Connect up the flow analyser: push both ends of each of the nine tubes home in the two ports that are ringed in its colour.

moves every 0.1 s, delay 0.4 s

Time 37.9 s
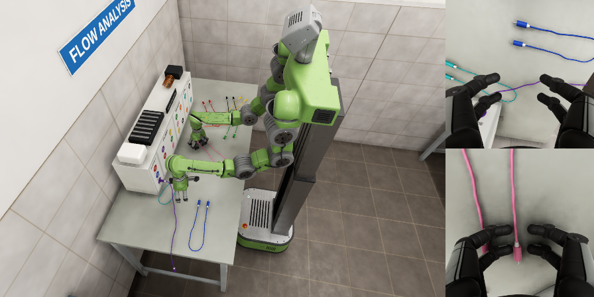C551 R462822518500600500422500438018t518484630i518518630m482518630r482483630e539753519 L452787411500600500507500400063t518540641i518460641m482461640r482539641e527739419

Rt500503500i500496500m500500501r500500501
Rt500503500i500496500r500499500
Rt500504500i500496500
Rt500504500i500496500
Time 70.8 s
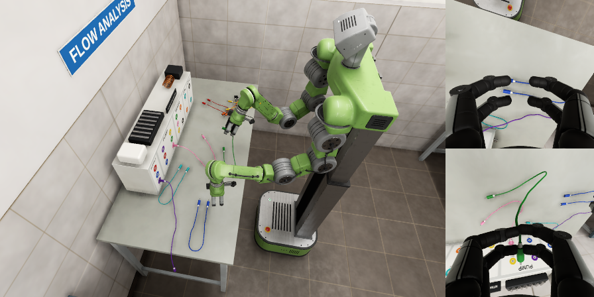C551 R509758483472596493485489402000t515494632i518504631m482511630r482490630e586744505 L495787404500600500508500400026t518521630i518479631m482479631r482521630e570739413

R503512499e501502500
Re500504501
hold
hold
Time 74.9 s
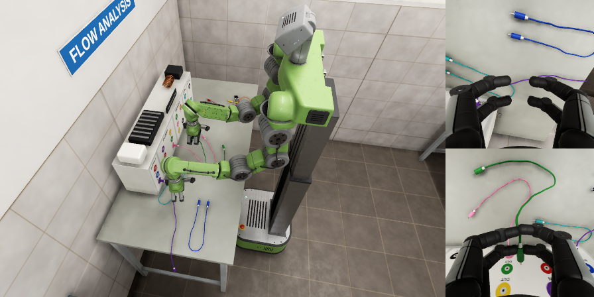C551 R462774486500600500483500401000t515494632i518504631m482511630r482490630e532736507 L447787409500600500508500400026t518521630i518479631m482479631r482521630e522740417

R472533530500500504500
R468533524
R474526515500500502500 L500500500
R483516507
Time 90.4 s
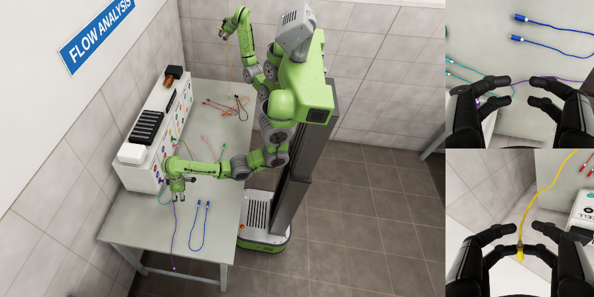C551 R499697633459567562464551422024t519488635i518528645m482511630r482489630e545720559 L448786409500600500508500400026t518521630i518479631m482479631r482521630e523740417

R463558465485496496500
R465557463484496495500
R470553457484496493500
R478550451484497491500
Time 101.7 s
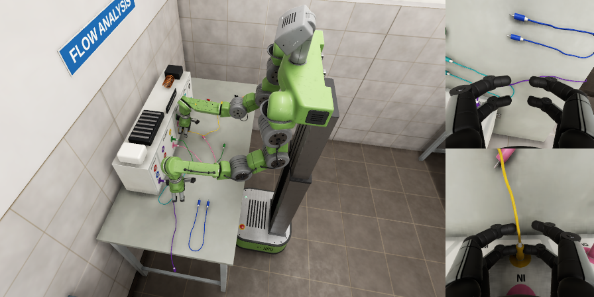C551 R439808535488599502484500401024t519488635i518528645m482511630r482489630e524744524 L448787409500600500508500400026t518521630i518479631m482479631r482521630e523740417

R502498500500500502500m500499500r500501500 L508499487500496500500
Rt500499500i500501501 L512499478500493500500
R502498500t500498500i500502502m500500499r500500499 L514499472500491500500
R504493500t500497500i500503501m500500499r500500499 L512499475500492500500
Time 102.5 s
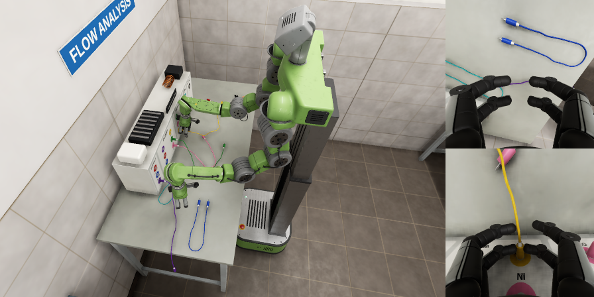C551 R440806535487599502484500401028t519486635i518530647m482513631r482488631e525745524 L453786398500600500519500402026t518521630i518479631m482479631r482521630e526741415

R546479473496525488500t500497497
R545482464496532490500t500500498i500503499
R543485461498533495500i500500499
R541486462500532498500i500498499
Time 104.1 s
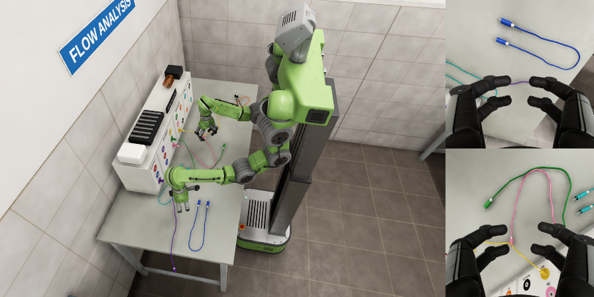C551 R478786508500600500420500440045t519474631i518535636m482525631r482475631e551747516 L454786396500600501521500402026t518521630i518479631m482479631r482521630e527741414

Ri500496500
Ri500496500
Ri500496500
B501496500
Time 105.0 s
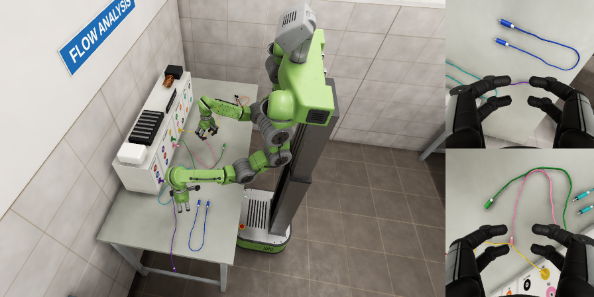C551 R478786509500600500420500440035t519475631i518526631m482525631r482475631e551747519 L454787397500600501521501402026t518521630i518479631m482479631r482521630e527741417

B507481500
hold
hold
hold
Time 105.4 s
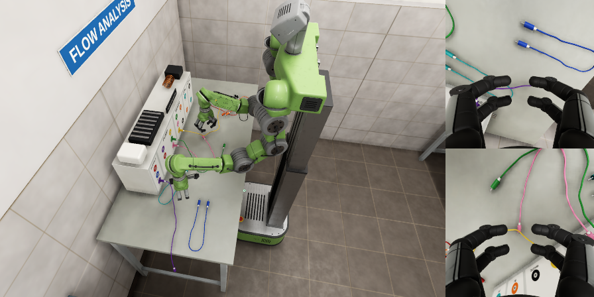C551 R475787530500600499420499440035t519475631i518525631m482525631r482475631e548747536 L451786417500600500521500402026t518521630i518479631m482479631r482521630e524741434

hold
hold
hold
hold
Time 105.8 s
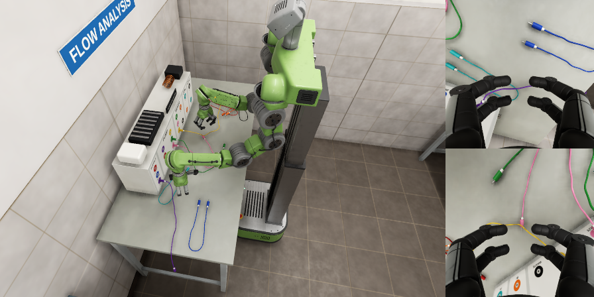C551 R475786527500600500420500440035t519475631i518525631m482525631r482475631e548747537 L451787414500600501522501402026t518521630i518479631m482479631r482521630e524741435

hold
hold
hold
R499506500500501500500t500503500i500496500m500496500r500504500
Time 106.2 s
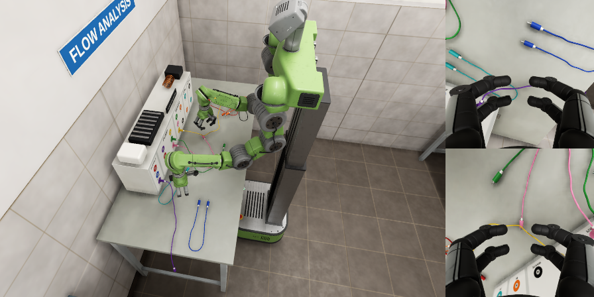C551 R475787530500600499420500440035t519475631i518525631m482525631r482475631e548747537 L451786417500600500521500402026t518521630i518479631m482479631r482521630e523741435

R495517506500502500500t500504500
R490530512500504500500t500502498i500495498m500495498r500505498
R488538514501506500500t500511494i500482491m500482491r500518491
R490534511t500500499i500499500m500499500r500501500
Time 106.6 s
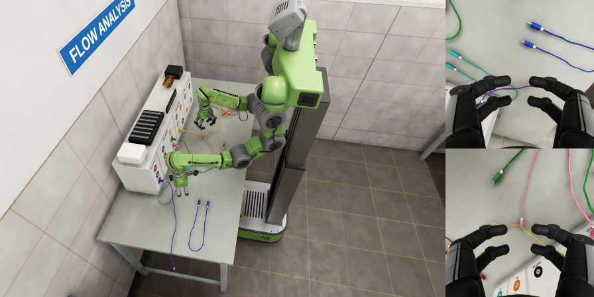C551 R475787529500600500420500440034t519475631i518525631m482525631r482475631e548748537 L451786416500600501521501402026t518521630i518479631m482479631r482521630e524741435

R494523507500502501500t500507498i500489496m500489496r500511496
R498511504t500496503i500508504m500508504r500492504
hold
hold
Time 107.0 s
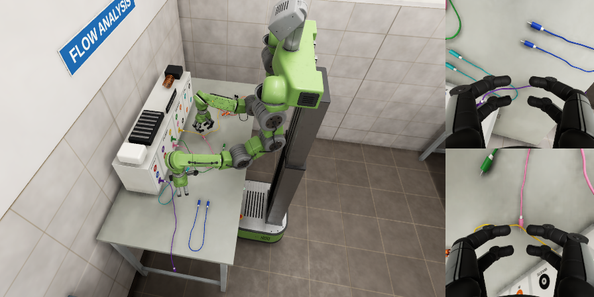C551 R470801533501600501416501445014t519483627i518513626m482513626r482487626e545752538 L451786416500600500521500402026t518521630i518479631m482479631r482521630e523741435

Rr500496502
Ri500502501m500502501
hold
R500500501
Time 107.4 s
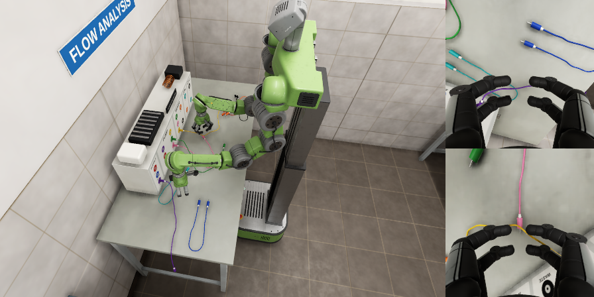C551 R469804534500600500416500446024t519480630i518519630m482519630r482481630e545753538 L451786416500600501521501402026t518521630i518479631m482479631r482521630e524741435

R499500501
hold
hold
hold
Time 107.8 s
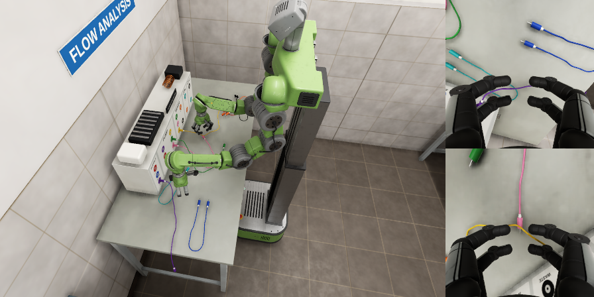C551 R469804534500600500416500446026t519479630i518521631m482521631r482479631e545753538 L451786416500600501521500402026t518521630i518479631m482479631r482521630e523741435

R503503498
R505508494
R508517489500501500500
R510524486
R510529486500501500500
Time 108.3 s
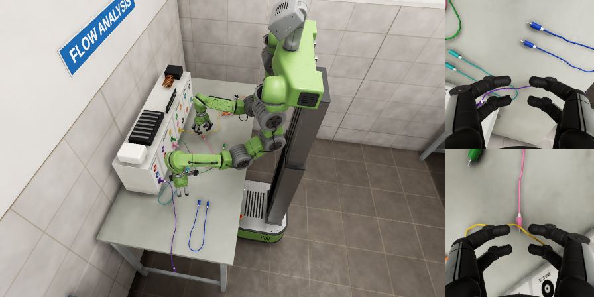C551 R469804534500600500416500446026t519479630i518521631m482521631r482479631e545753538 L451786416500600501521500402026t518521630i518479631m482479631r482521630e523741435

R508530489500501501500
R505524493
R503516498
R501507500
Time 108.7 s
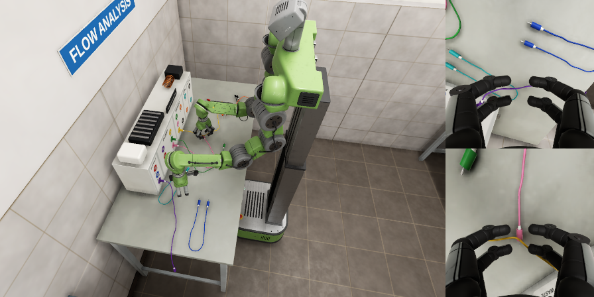C551 R472814529500600501415501447026t519479630i518521631m482521631r482479631e549755537 L451786416500600501521500402026t518521630i518479631m482479631r482521630e523741435

R501502501
R500500503
R499500506
R499500505
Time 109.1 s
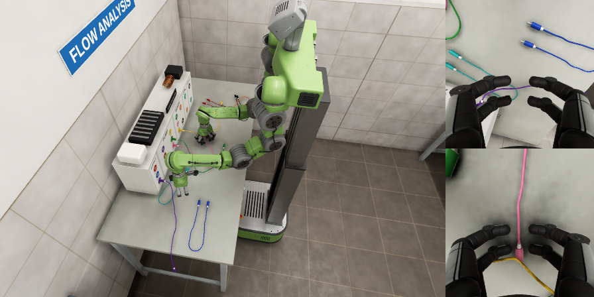C551 R473821527500600501415500447026t519479630i518521631m482521631r482479631e550757537 L451786416500600501521500402026t518521630i518479631m482479631r482521630e523741435

hold
hold
hold
Rt500506500i500495500m500495500r500505500
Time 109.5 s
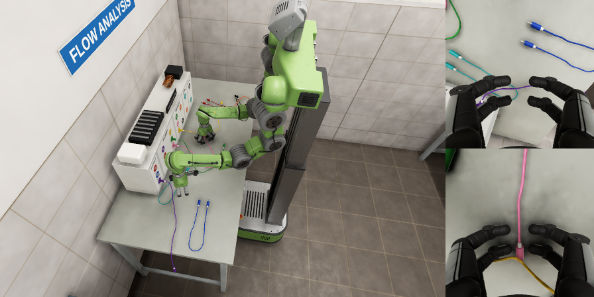C551 R472822529500600500415500447026t519479630i518521631m482521631r482479631e549757537 L451786416500600501521501402026t518521630i518479631m482479631r482521630e523741435

hold
Ri500495500m500495500r500505500
Rt500503501i500495500m500495500r500505500
Ri500495500m500495500r500505500
Rt500502500i500495500m500495500r500505500
Rt500503500i500495500m500498500r500501500
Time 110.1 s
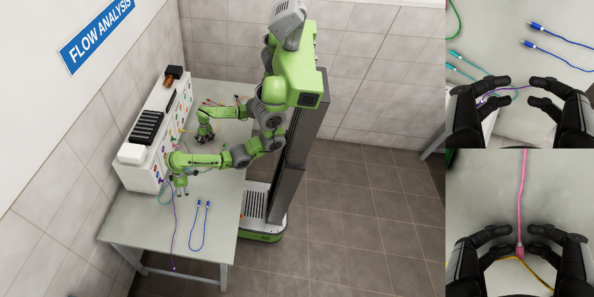C551 R472822529499600501415500447017t519484630i518517631m482517631r482483631e549757537 L451786416500600501521500402026t518521630i518479631m482479631r482521630e523741435

Rt500504500i500495500m500500499
Rt500504500i500495500m500500499r500500499
Rt500504500i500495500
Rt500504500i500495500
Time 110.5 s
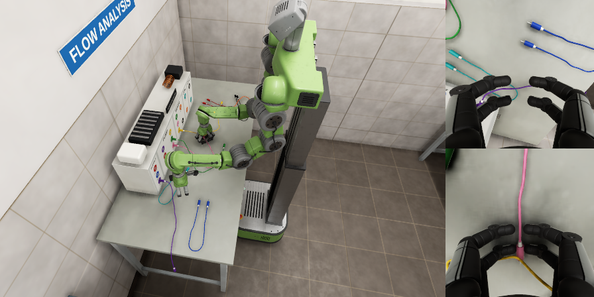C551 R472822529499600501415500447009t519487631i518512631m482513631r482487631e549757537 L451786416500600501521500402026t518521630i518479631m482479631r482521630e523741435

Rt500504500i500494500
Rt500505499i500494499
Rt500506495i500490493m500491495r500509495
Rt500517486i500475478m500475483r500525482
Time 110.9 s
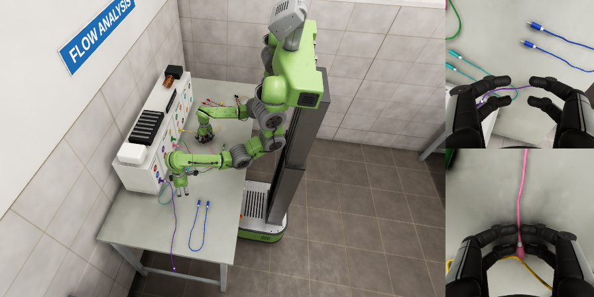C551 R472822529500600501415500447000t519491631i518507631m482514631r482486631e549757537 L451786416500600501521500402026t518521630i518479631m482479631r482521630e523741435

Rt500525475i500465461m500465468r500535467
Rt500527474i500464458m500464465r500537464
Rt500525476i500464460m500465466
Rt501524477i500464462m500464466r500536466
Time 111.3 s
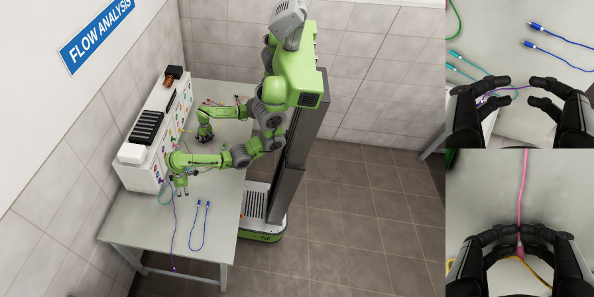C551 R472821529500600500415500447000t519492632i518506632m482512630r482488630e549757537 L451786416500600501521500402026t518521630i518479631m482479631r482521630e523741435

Rt501525476i500463461m500463466r500537466
Ri500463459
Rt501526474i500462458r500537465
Ri500461457m500462464r500538464
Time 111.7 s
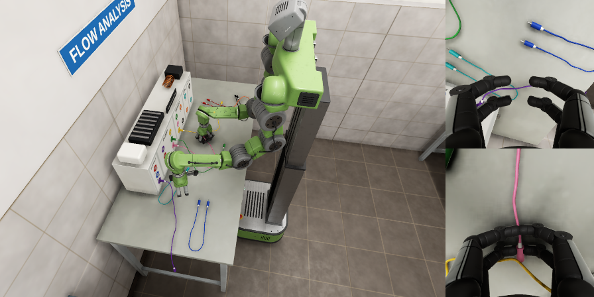C551 R472822529500600500415500447000t518495629i518504630m482511628r482489628e549757537 L451786416500600501521500402026t518521630i518479631m482479631r482521630e523741435

Rt502527474
hold
hold
Rr500538463
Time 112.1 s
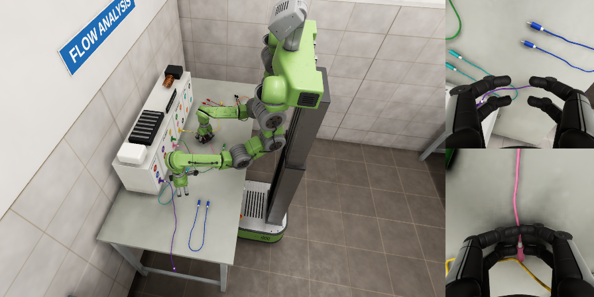C551 R472822529500600501415500447000t517495631i518505631m482511629r482490629e549757537 L451786416500600501521500402026t518521630i518479631m482479631r482521630e523741435

hold
R502499498
R505498492
R511493484
R517481475
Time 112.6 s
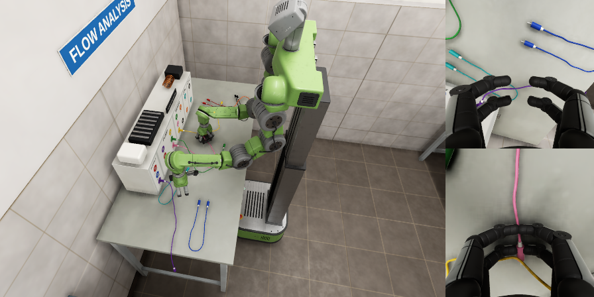C551 R472822529500600500415500447000t519494631i518504631m482511629r482490629e549757537 L451786416500600501521500402026t518521630i518479631m482479631r482521630e523741435

R518468474500496500500
R512455485500484500500
R500449500501473500500
R484451512501467501500
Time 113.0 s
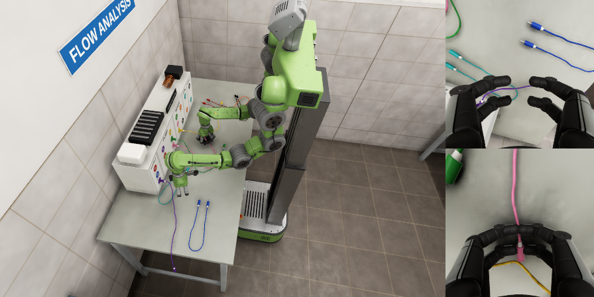C551 R476818522499600501415500447000t519494631i518504631m482511629r482490629e553757536 L451786416500600501521500402026t518521630i518479631m482479631r482521630e523741435

R471459521501465501500
R460470526501465501500
R454482526502468501500
R453494523501474502500
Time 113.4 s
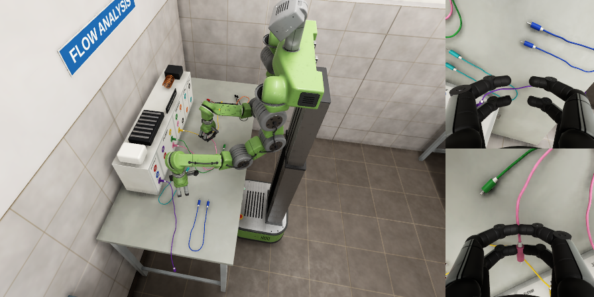C551 R477799520498600501436499423000t519494631i518504631m482511629r482490629e551753536 L451786416500600501521501402026t518521630i518479631m482479631r482521630e523741435

R459502518501482502500
R470505511501491501500
R483506505
R493504502
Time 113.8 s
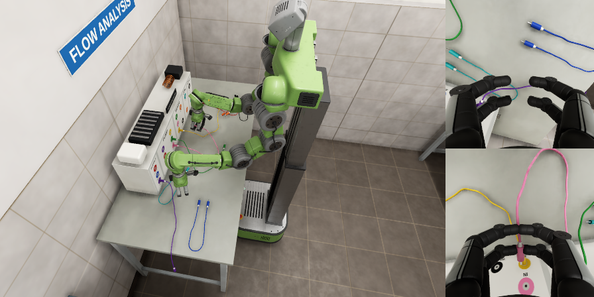C551 R458791530496600501476500403000t519494631i518504631m482511629r482490629e536747536 L451786416500600501521500402026t518521630i518479631m482479631r482521630e523741435

R499501501500500501500
hold
hold
hold
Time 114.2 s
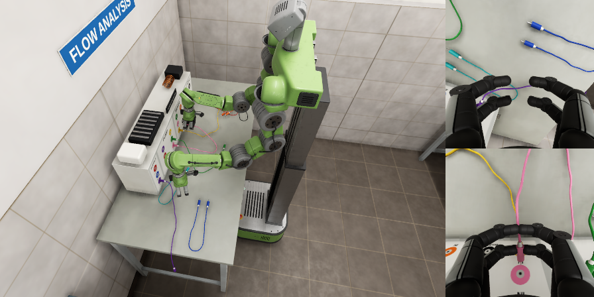C551 R449793533496600501484501401000t519494631i518504631m482511629r482490629e528745537 L451786416500600501521500402026t518521630i518479631m482479631r482521630e524741435

R495498502500501499500
R490497503499501498500
R488497503
R490499503
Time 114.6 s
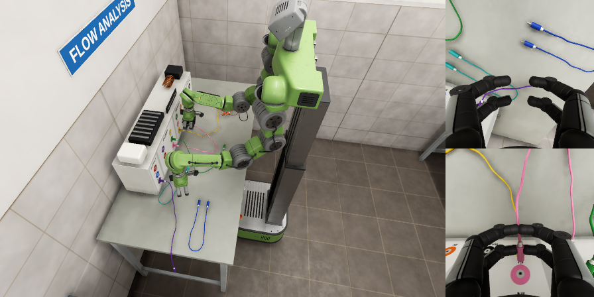C551 R449793533495600501484500401000t519494631i518504631m482511629r482490629e528745537 L451786416500600501521501402026t518521630i518479631m482479631r482521630e524741435

R493499502500500500500
R495499501
R496499501500500502500
R496498501501500504500
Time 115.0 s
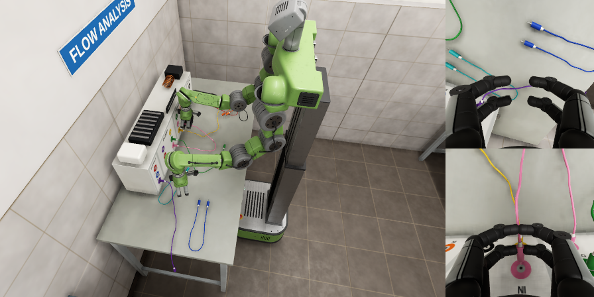C551 R444793534497600501483500401000t519494631i518504631m482511629r482490629e523742537 L451786416500600501521500402026t518521630i518479631m482479631r482521630e524741435

R495497502501500507500
R492496502501500508500
R489496503501500507500m500462462r500538462
R486495503501500505500
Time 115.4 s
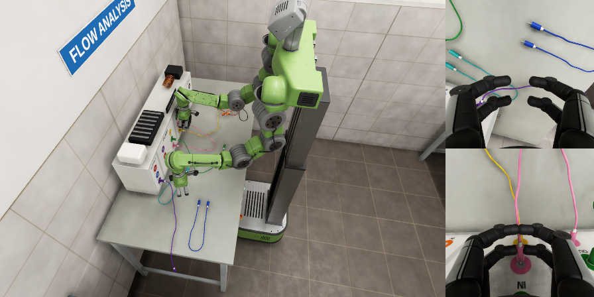C551 R442793534495600501483500401000t519494631i518504631m482511630r482490630e522742537 L451786416500600501521500402026t518521630i518479631m482479631r482521630e524741435

R486494503
R485493503
hold
hold
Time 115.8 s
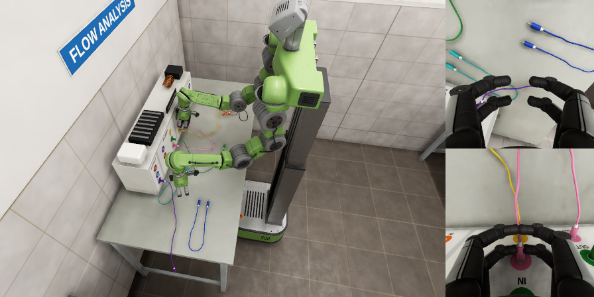C551 R440793535488599502483500401000t519494631i518504631m482511630r482489630e523744537 L451786416500600501521501402026t518521630i518479631m482479631r482521630e523741435

hold
hold
R494496502
R498496502
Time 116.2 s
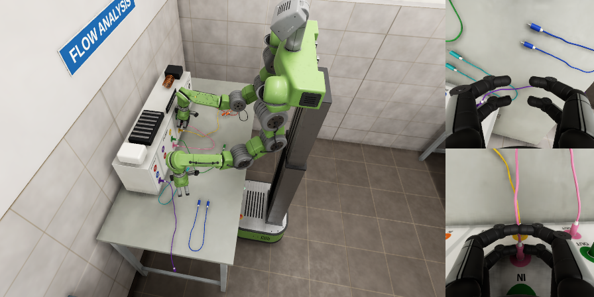C551 R439793535487599502483500402000t519494631i518504631m482511630r482489630e522743537 L452786416500600501521501402026t518521630i518479631m482479631r482521630e523741435

R502497501500500500500
R504497500500500499500
R505497500500500499500
hold
Rr500538461
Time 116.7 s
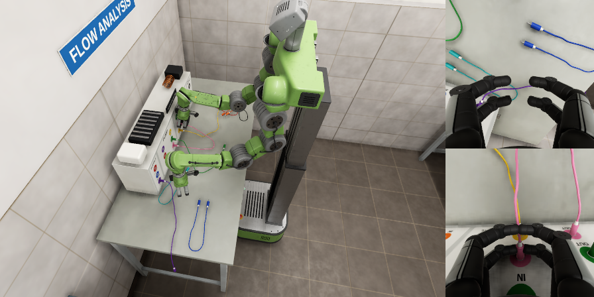C551 R439793535487599502483500401000t519494631i518504631m482511630r482489630e523744537 L451786416500600501522500402026t518521630i518479631m482479631r482521630e523741435

hold
Rt499528475i500463458m500462462r500538462 L502499502
R503498500t499520482i500471472m500469474r500530474 L503499508500503500500
R502498500500500502500t500502495i500494492m500490492r500510492 L502498516500508500500
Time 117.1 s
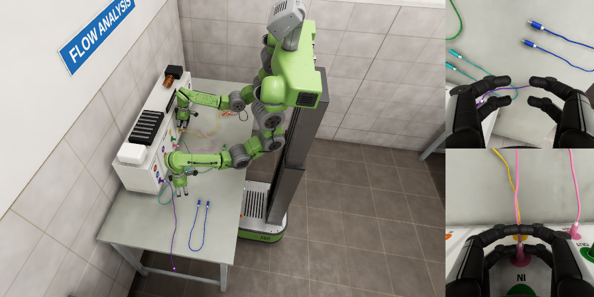C551 R439793535489599502483500401000t519494631i518504631m482511631r482489631e523743537 L450786416500600501521500402026t518521630i518479631m482479631r482521630e524741435

Rt500487499i500514499m500508499r500492499 L496498529500514500500
R503497501t500486499i500517499m500511499r500489499 L490499542500520500500
R505492500t500485501i500519501m500512500r500488500 L491500552500524501500
R509485500t500494501i500510501m500507501r500493501 L497500558500526501500
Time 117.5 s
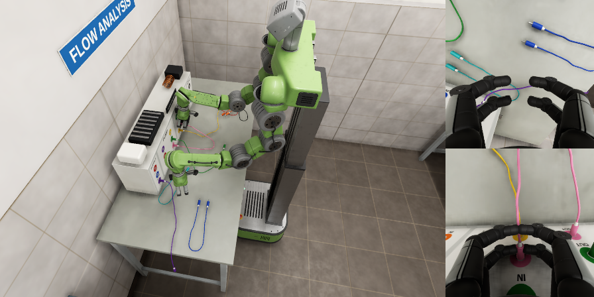C551 R439792535488599502483500401000t518492631i518505631m482511631r482489631e523743537 L451786419500600501516500401026t518521630i518479631m482479631r482521630e524741436

R522476498500501499500t500499501i500502501m500501501r500498501 L502499560501527500500
R537473500500503497500t500502500r500501500 L506498560501527500500
R542480517499507493500 L512498559501526501500
R541491538497513489500i500499500r500501500 L517498558501526501500
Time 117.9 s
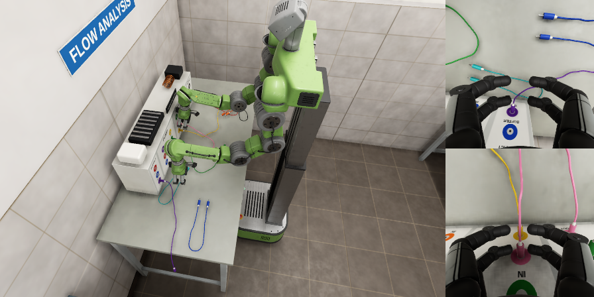C551 R441789535487599502483500401030t518477630i518522630m482522630r482478630e525744537 L447786439500600500484500401026t518521630i518479631m482479631r482521630e523741441

R535500552497516490500e513491517 L525499554501527500500e503501508
R530504557498516495500 L532499550501527500500
R527506559500516498500 L540500544501527500500
R527506558501517499500 L545500539501526500500
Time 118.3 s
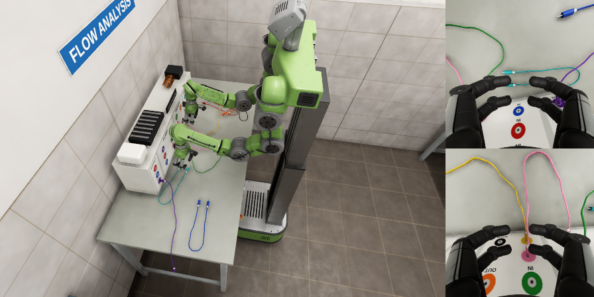C551 R456781541495600501473500404027t518479630i518521631m482521631r482478630e533743539 L451786463500600500448500414026t518521630i518479631m482479631r482521630e525741447

R527505558501517500500 L548500535501526500500
R527505557501516500500 L551502532500526500500
R525505554501515500500 L552505529500527499500
R522505550501514499500 L551510527501527499500
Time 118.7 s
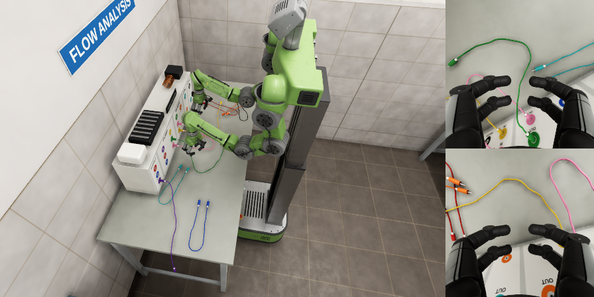C551 R468783565500600500452499413026t518479630i518521631m482521631r482479630e539743546 L466786483500600500420500440026t518521630i518479631m482479631r482521630e534742449

R517504538501511499500 L547518529501527499500
R511502524501507500500 L542525532501526499500
R505501510 L533529535501525500500
L524529536501522500500
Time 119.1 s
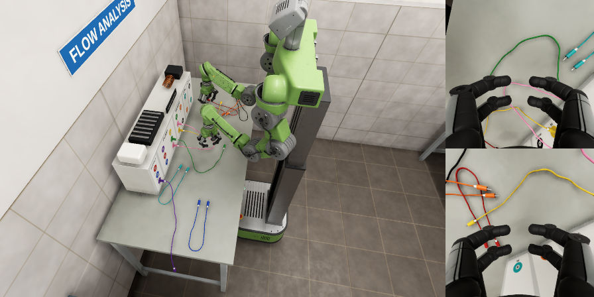C551 R478786588499600500434499425026t518479630i518521631m482521631r482479630e542744552 L487788496499600500403499475026t518521630i518479631m482479631r482521630e544743446

L516522529501514499500
R501499499 L510514519
L505507508501500500500
hold
